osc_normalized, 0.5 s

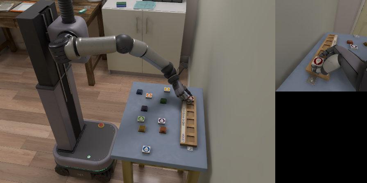R 683 -84 28, 74 -1 -67, -1 -100 1, 25, tips 12 13 105, 12 65 105, 5 36 62, -9 34 55. Base. Camera 582 -1036 851, -14 75 -64, 98 17 -1

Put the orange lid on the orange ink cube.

[-0.087, 0.004, 0.115, 0.000, 0.000, 0.000, 0.37, 0.000, 0.000, 0.000, 0.000, -0.008, 0.000, 0.000, 0.000, 0.000, 0.000, 0.000, 0.008, 0.000, 0.000, 0.000]
